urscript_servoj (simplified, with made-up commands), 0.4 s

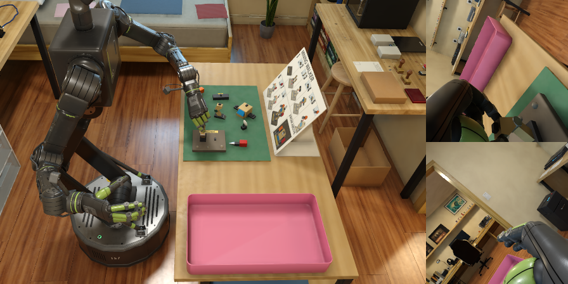R joints -31 11 81 114 115 -57 23, 218 -539 1097, 87 49 4, 49 -87 10, 96, tips 15 -12 123, 21 106 124, 4 106 125, -13 107 122, -28 104 102. L joints 46 26 -70 108 46 -48 -24, 428 -65 897, 42 -15 -90, 2 99 -16, 8, tips 12 -31 123, 16 -65 125, 6 -45 63, -10 -43 56, -22 -42 51. Torso joints 467. Base. Camera 383 -1183 1963, 6 69 -72, 100 -4 4
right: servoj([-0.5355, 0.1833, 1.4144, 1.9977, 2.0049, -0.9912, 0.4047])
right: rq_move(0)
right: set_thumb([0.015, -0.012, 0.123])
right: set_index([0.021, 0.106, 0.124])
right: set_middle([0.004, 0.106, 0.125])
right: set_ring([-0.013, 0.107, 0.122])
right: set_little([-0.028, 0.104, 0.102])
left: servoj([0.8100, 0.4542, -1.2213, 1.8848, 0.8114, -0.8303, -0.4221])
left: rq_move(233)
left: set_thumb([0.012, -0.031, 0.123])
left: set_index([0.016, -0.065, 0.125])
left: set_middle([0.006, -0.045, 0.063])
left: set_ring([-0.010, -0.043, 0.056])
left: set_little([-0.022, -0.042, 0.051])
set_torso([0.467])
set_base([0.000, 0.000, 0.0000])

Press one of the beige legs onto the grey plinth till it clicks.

right: servoj([-0.5345, 0.1853, 1.4123, 1.9956, 2.0031, -0.9902, 0.4049])
left: servoj([0.7687, 0.4505, -1.2139, 1.8343, 0.8030, -0.7750, -0.4138])
left: rq_move(255)
left: set_thumb([0.018, -0.064, 0.108])
left: set_index([0.022, -0.031, 0.108])
left: set_little([-0.021, -0.041, 0.052])
set_base([0.000, 0.000, -0.0001])
